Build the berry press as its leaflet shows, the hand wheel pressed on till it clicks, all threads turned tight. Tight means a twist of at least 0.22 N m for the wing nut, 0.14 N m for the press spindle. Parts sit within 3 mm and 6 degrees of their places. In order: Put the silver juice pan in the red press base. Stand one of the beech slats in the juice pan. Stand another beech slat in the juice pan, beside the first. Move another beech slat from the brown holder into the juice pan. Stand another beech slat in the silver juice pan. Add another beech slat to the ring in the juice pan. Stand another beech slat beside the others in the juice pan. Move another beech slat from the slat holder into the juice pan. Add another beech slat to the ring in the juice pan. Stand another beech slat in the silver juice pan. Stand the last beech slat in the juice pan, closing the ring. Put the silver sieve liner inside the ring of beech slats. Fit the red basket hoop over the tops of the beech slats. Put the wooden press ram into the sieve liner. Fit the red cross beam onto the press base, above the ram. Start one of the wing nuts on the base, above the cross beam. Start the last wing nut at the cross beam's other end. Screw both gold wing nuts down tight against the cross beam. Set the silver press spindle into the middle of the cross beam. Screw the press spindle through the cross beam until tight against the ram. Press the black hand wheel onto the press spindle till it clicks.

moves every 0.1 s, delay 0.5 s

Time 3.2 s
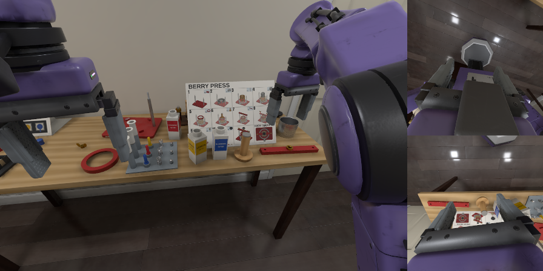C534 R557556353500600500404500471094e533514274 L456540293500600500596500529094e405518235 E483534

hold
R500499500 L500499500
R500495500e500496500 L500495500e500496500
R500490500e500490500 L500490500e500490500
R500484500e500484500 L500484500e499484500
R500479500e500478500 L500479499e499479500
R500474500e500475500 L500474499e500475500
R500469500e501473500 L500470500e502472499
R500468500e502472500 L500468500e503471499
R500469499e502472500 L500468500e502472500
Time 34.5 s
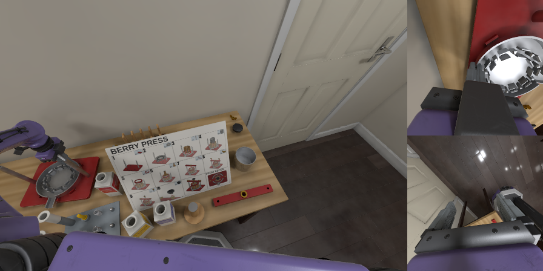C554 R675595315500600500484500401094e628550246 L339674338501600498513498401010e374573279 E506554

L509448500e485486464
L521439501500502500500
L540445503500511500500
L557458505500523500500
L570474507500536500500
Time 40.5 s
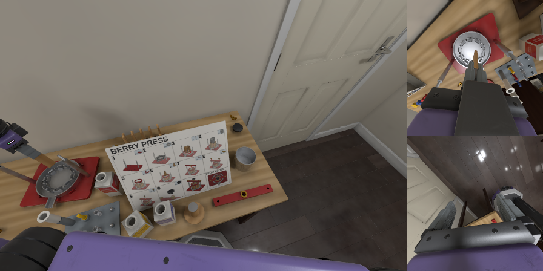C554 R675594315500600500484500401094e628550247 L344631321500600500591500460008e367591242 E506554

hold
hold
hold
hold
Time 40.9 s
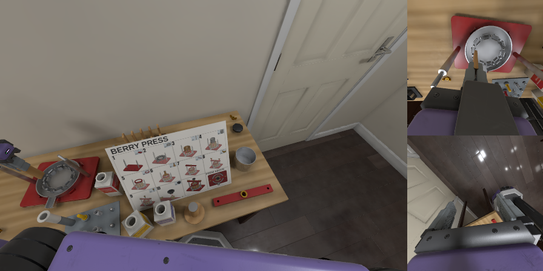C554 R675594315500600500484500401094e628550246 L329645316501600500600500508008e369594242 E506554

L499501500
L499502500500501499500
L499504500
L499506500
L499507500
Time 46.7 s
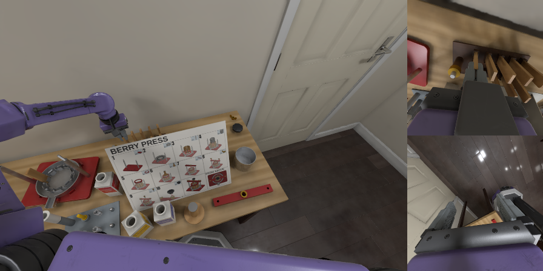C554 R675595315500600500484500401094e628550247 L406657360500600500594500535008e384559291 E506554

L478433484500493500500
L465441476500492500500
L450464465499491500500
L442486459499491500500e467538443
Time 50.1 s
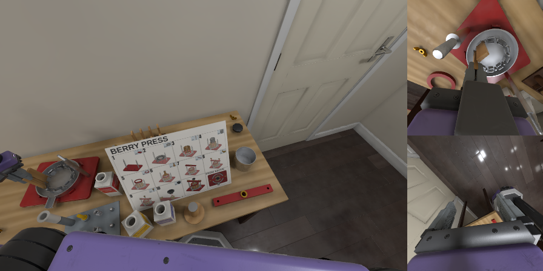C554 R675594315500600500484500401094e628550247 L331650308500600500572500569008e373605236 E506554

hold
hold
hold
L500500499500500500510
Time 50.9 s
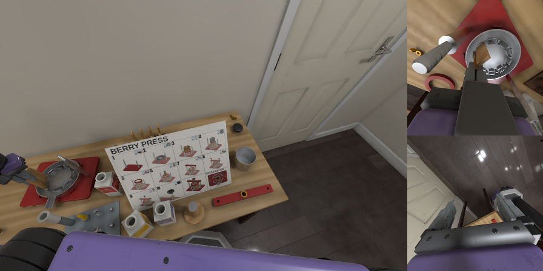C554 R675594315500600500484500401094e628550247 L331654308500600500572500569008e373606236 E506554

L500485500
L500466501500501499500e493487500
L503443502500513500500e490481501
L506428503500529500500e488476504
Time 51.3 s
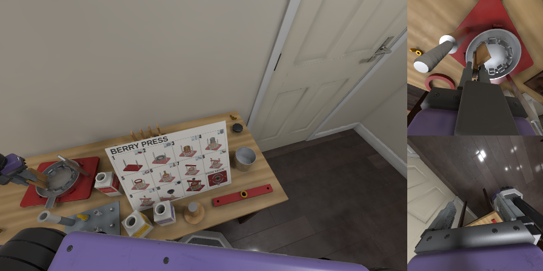C554 R675595315500600500484500401094e628550246 L331654308500600500572500569017e374607236 E506554

L514423506500544500500
L522425510500554500500e486464506
L535437516499559500500e487461506
L546451521499561500500
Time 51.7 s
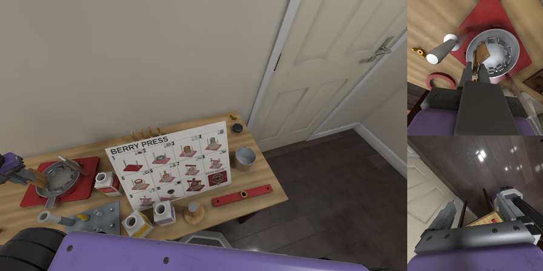C554 R675595315500600500484500401094e628550246 L331650308500600500572500569017e373605235 E506554

L555472525499561499500
L560489527499561499506
L561505528499561499500
L560515527500561499505e500502517
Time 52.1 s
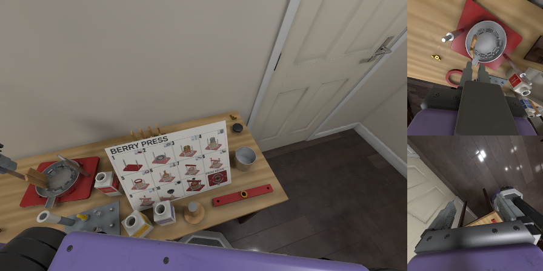C554 R675594315500600500484500401094e628550247 L335626309500600501593500536017e369596237 E506554

L557522526500561499500e501505517
L556526525500561499500e500499517
L555529525500561499500e499492518
L555531525501561499500e498483520
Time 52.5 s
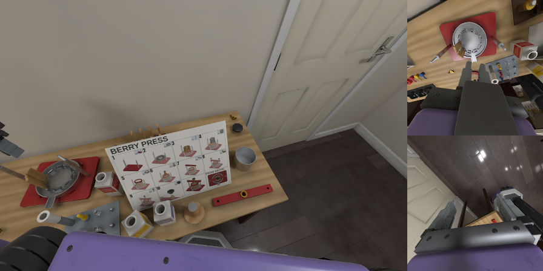C554 R675594315500600500484500401094e628550247 L351614317500600500595500468023e367588240 E506554

L555531525501561499500e498471525
L556532525501561499500
L557532526501561499500
L558533527501560499500
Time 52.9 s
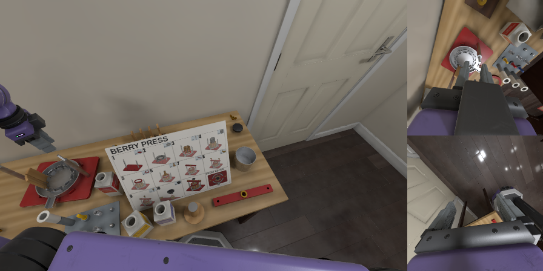C554 R675594315500600500484500401094e628550247 L370620325500600499552499415028e367588245 E506554

L560534529501560499500e525439562
L562536530501559499500e533457566
L558533527501551499500e533478559
L549528522501540498500
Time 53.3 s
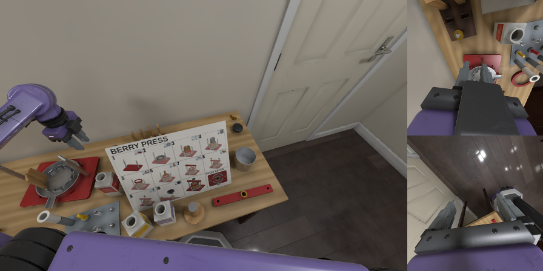C554 R675594315500600500484500401094e628550247 L389630334500600499485499401028e366579254 E506554

L532518514501526498500
L517510507
hold
hold
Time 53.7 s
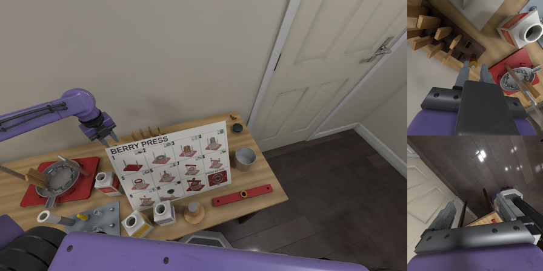C554 R675595315500600500484500401094e628550247 L408640343499600499426498433028e372558273 E506554

hold
hold
L499510500
L499519499501500501500
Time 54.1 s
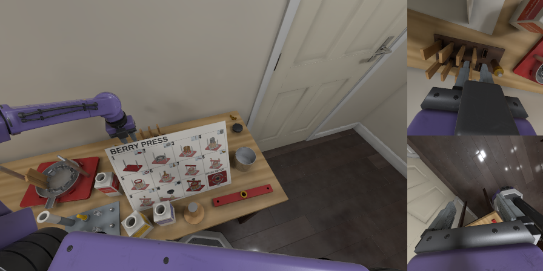C554 R675595315500600500484500401094e628550246 L421648348500600499407499464028e380556285 E506554

L499525499
L500523500
L500516500
L500509500500500500472
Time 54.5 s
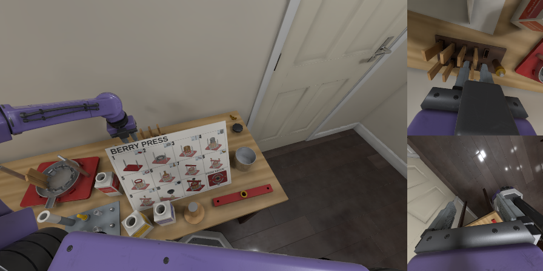C554 R675595315500600500484500401094e628550246 L421648348500600500406500465028e380556285 E506554

hold
hold
hold
L499497500
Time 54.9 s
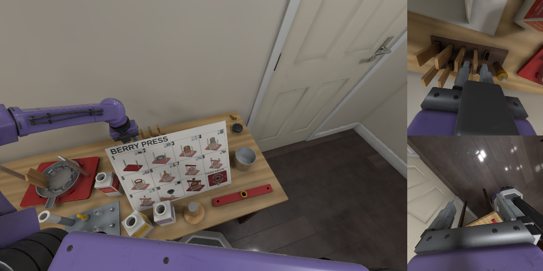C554 R675595315500600500484500401094e628550246 L421655348499600500406500465028e382557288 E506554

L499483500
L498463500500499500500
L491442499500494500500e486487475
L480432496500489500500
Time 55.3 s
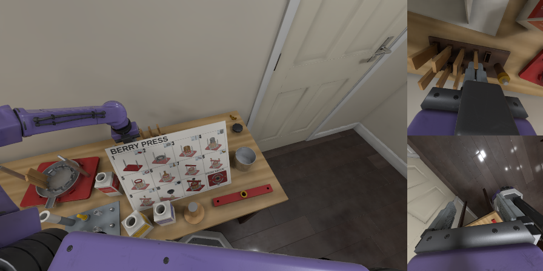C554 R675595315500600500484500401094e628550247 L421657348499600500406500465008e382558289 E506554

L460440494500484500500
L441457491499481500500
L425478488499478500500
L418492485499477500500
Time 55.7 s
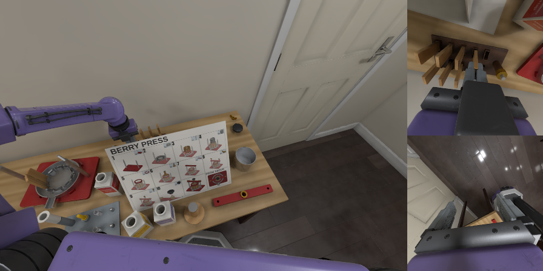C554 R675595315500600500484500401094e628550246 L421650348500600501407500464008e381557286 E506554

L416501481499476500500
L417503477499476500500
L419504472499475501500e493565461
L421505466499475501500e499559463
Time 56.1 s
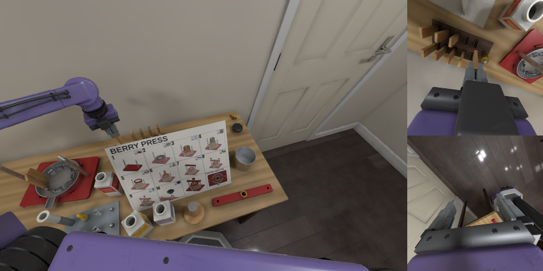C554 R675594315499600500484500401094e627550247 L407631347500600501414500448008e374555274 E506554

L424505458499475501500
L427505450499476501500
L435504441499476501500
L443507435499477501500
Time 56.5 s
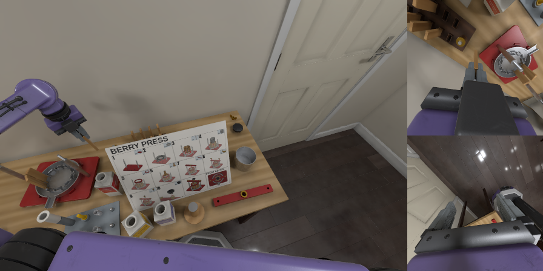C554 R675594315499600500484500401094e628550247 L380630341501600501431501427008e367570259 E506554

L454520435499478501500e516535459
L464533442498480501500e520536464
L477543459498485501500
L488542477499490500500
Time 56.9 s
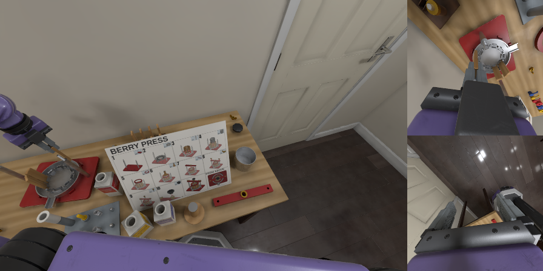C554 R675594315499600500484500401094e628550246 L356632327501600501454501411008e367589246 E506554

L495530491
hold
L500504500500499501500
hold
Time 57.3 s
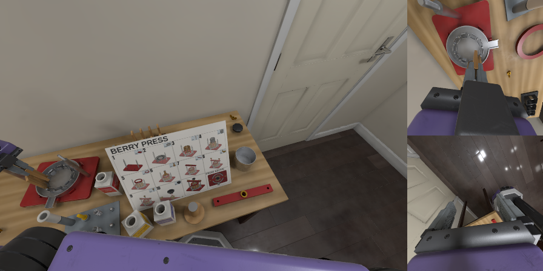C554 R675594315500600500484500401094e628550247 L341639308500600501476501403008e372601233 E506554

hold
hold
L499501500
L499502499
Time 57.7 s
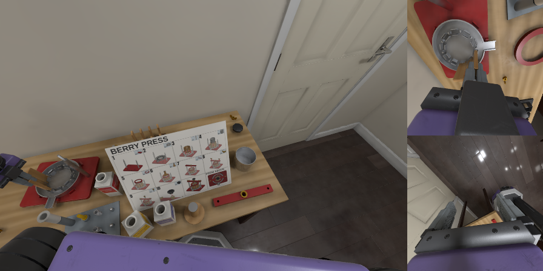C554 R675594315500600500484500401094e628550246 L339648304500600500482500402008e376608230 E506554

L499504499
L500506499
L500507500
L500508500
L500507500
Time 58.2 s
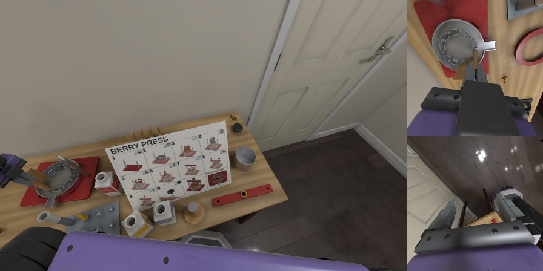C554 R675594315500600500484500401094e628550246 L339648304500600500483500401008e376608230 E506554

L500507500e503505502
L500507500e503505502
L500507500e503505502
L500507500
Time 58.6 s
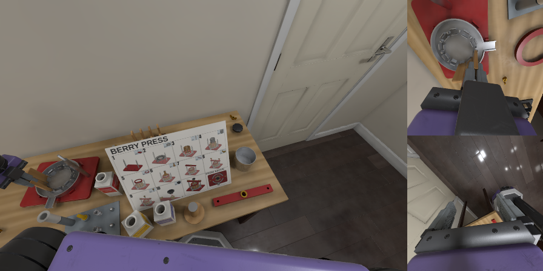C554 R675594315500600500484500401094e628550247 L339650304500600500483500401008e376608230 E506554

hold
hold
hold
L500500500500500499510
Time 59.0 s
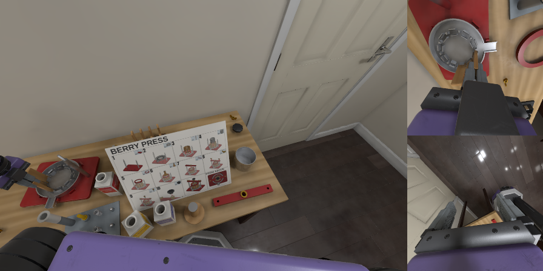C554 R675595315500600500484500401094e628550247 L339652304500600500483500401008e377610230 E506554

L500500500500500499509
hold
hold
L500499500
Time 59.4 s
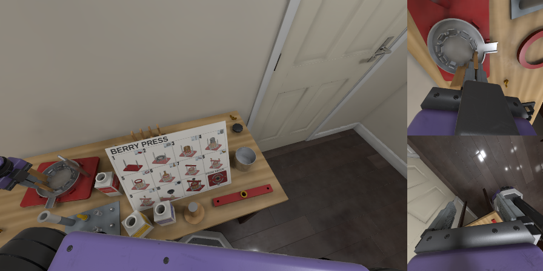C554 R675595315500600500484500401094e628550246 L339654304500600500483500401008e377611230 E506554

L500485500
L500467500e491486499
L503445502500492500500e485473499
L507430505500482500500e481463501
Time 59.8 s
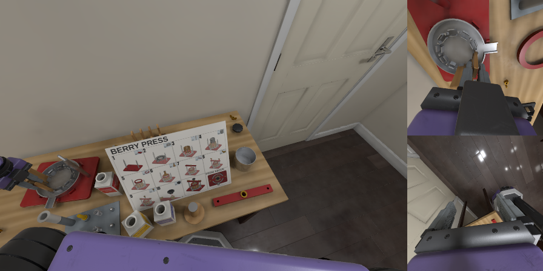C554 R675595315500600500484500401094e628550246 L339654304501600500483500401017e377610230 E506554

L519426514500471500500e478452505
L531430524499464500500e479449512
L546448536499459500500
L557468545499456500505
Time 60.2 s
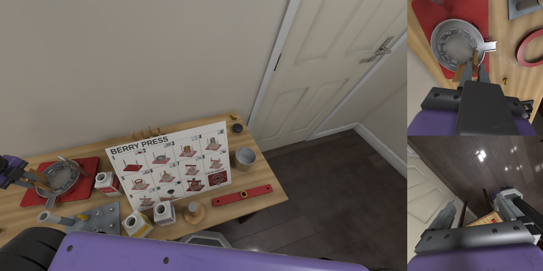C554 R675595315500600500484500401094e628550246 L339648304500600500483500401017e376609230 E506554

L564492550500454499500
L566509551500452499506
L565521550500451499500
L564528549500450500500
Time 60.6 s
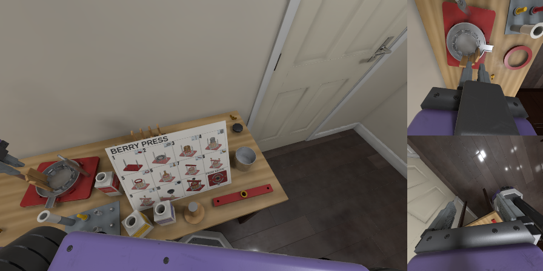C554 R675594315500600500484500401094e628550247 L345625309500600501515501401017e370595231 E506554

L563533549501450500500
L563535549501451500500
L562535549501452500500
L562535549501454500500
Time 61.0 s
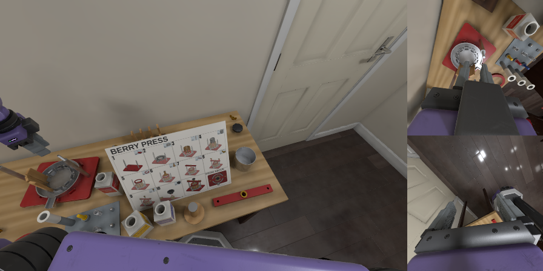C554 R675595315500600500484500401094e628550246 L365621324500600500563500422028e366582240 E506554

L561535548501456500500
L560534547502459500500
L552529541502466500500
L542523533502474500500e531497543
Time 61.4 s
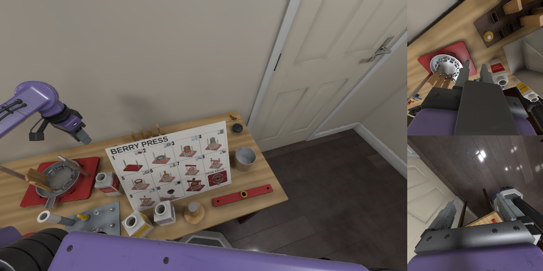C554 R675595315500600500484500401094e628550246 L386632341500600499595500468028e366573257 E506554

L527515522501484499500e520502525
L513508511501492499500
hold
hold
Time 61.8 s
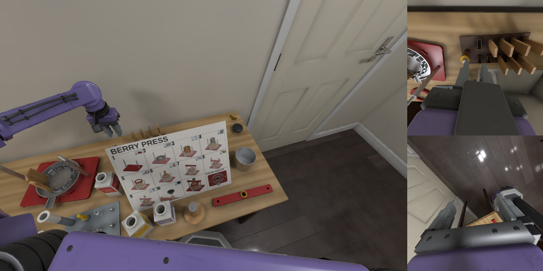C554 R675595315500600500484500401094e628550246 L407643356499600499599501517028e375565280 E506554

hold
hold
L499510501
L498519501501500501500
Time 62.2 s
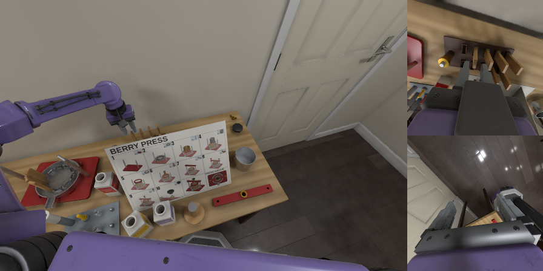C554 R675594315500600500484500401094e627550246 L416648363500600499594500535028e383564291 E506554

L498525500
L498523500
L499516500
L500509500500500500472
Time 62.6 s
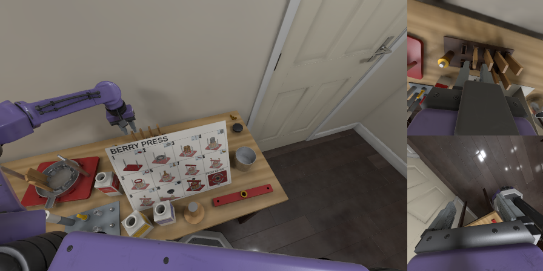C554 R675594315500600500484500401094e628550247 L416648363500600500594500535028e383564291 E506554

hold
hold
hold
L499498500
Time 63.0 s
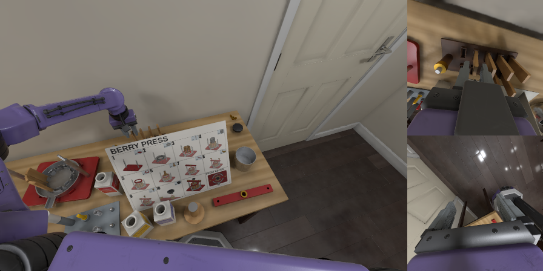C554 R675594315500600500484500401094e628550246 L415655363500600500594500535028e385566293 E506554

L499484500
L498466499
L491445496e486484481
L482435491e481485474
L464440483500504500500e474492463
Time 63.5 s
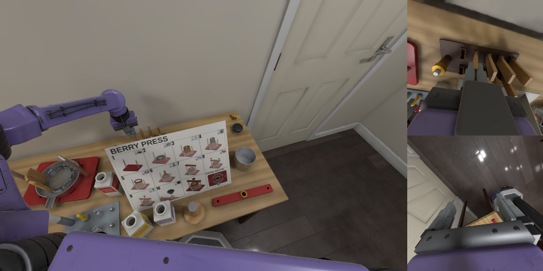C554 R675594315500600500484500401094e628550247 L415657363499600500594500535008e385567293 E506554

L449454476499508500500e471502456
L435474470499515500500e471511453
L429489467499520500500
L426499465499524500500
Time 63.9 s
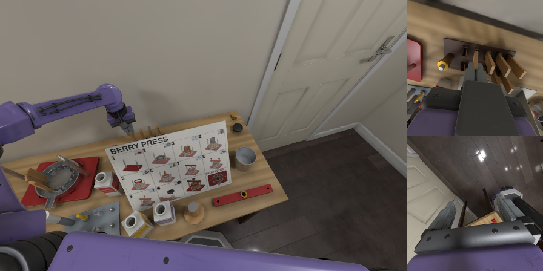C554 R675594315500600500484500401094e628550246 L414648363499600501594500535008e383563291 E506554

L425503464499526500500
L425503464499527501500
L425503464499528501500
L425504465500528501500
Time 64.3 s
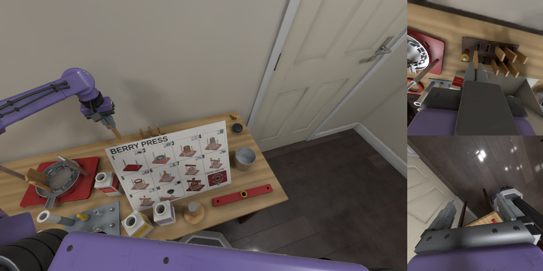C554 R675595315499600500484500401094e628550247 L400631357500600501596500528008e374563278 E506554

L424504465500527500500
L424506465500526500500
L426509465499523501500
L432522467499518501500
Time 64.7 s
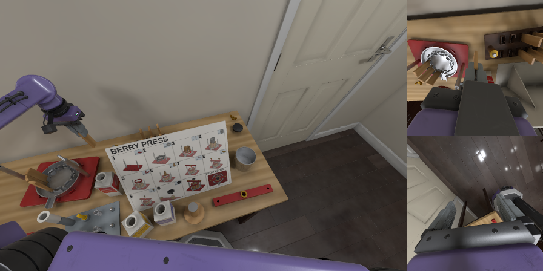C554 R675595315499600500484500401094e628550247 L376631345500600501600500500008e367570262 E506554

L442534472499512501500
L460541480500507501500
L477539489
L490527496
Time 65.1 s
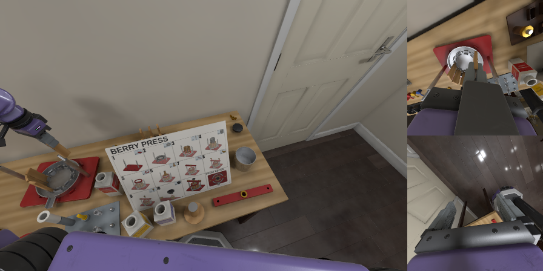C554 R675595315500600500484500401094e628550247 L352632334501600501595499470008e365577251 E506554

hold
hold
hold
hold
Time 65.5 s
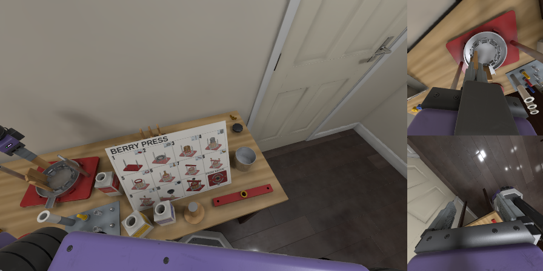C554 R675594315500600500484500401094e628550247 L332641325501600500589499454008e365579248 E506554

hold
L500501500
L500503500
L500505500
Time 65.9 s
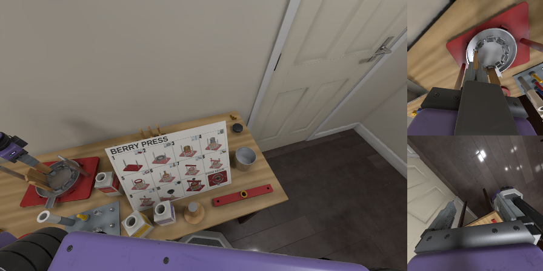C554 R675595315500600500484500401094e628550246 L329648324500600500588500453008e365579249 E506554

L500506500
L500507500
L499507499
L499508499
L499508499499500500500
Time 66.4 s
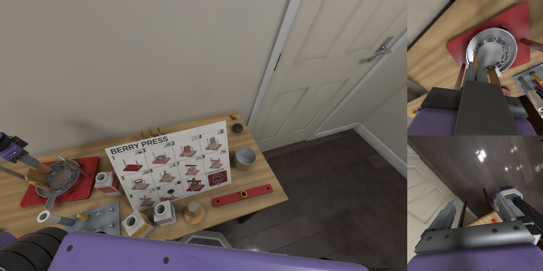C554 R675595315500600500484500401094e628550246 L329649323500600500588500453008e365579249 E506554

L500508500
L500507500
L500505499
hold
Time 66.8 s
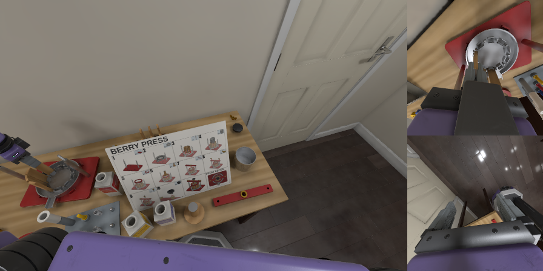C554 R675595315500600500484500401094e628550246 L329651324500600500588500453008e365579249 E506554

hold
hold
hold
hold
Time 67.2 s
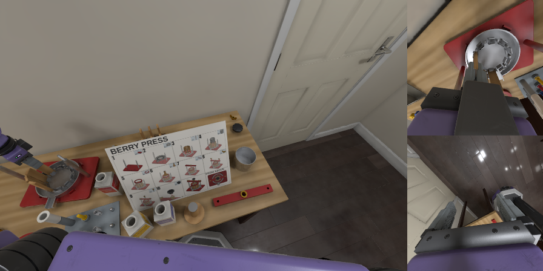C554 R675595315500600500484500401094e628550246 L329654324500600500588500453008e365578251 E506554

hold
hold
hold
L500500499500500500510
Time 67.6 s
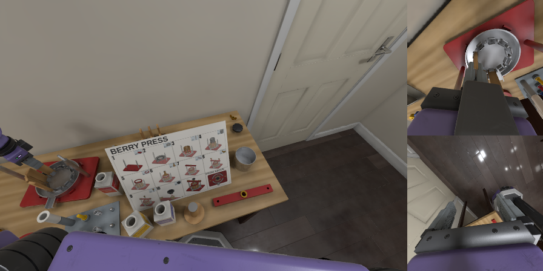C554 R675595315500600500484500401094e628550246 L329654323500600500588500453008e365578251 E506554

L500500499499500500509
L500498500
L501484501
L502466502500500500500
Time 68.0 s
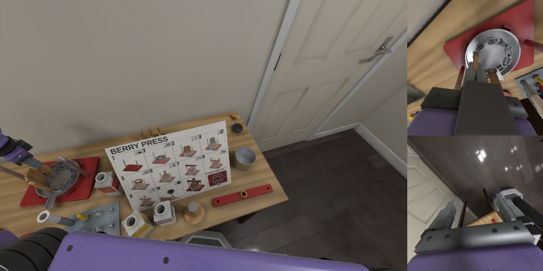C554 R675595315500600500484500401094e628550246 L329654323500600500588500453008e365578251 E506554

L510445504
L521435506500501500500
L541443511500509500500
L559462516500519500500
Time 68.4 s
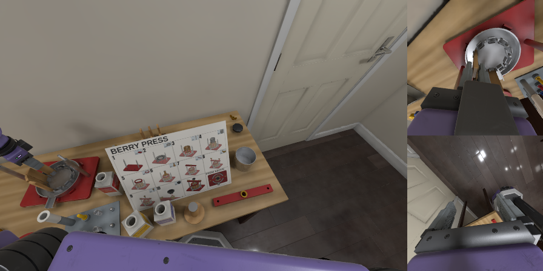C554 R675594315500600500484500401094e628550247 L329654323500600499588499453017e366578251 E506554

L573486521499533500500
L579503523499545500500
L581513522499554500500
L580517521500558499511
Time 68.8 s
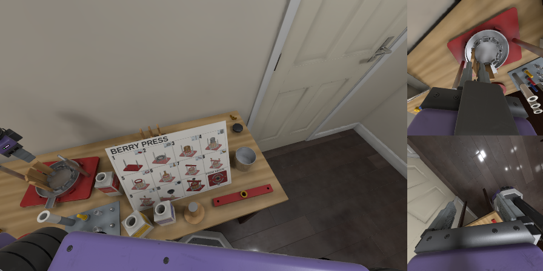C554 R675594315500600500484500401094e628550247 L333637325500600500588500452017e365579248 E506554

L578518521500559499500
L577518520500560499500
L576518520500560499500
L576518520500560499500
